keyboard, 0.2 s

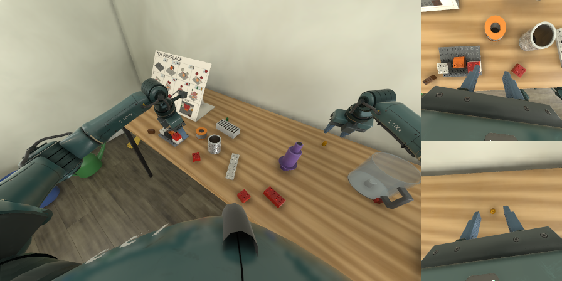R 534 416 465, 18 92 34, 89 0 -46, 51. L -125 402 453, 20 96 21, 60 5 -80, 51. Base. Camera 500, 0 71 71, 100 0 0

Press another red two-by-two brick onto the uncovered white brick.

L> d20 f7 s21 e7
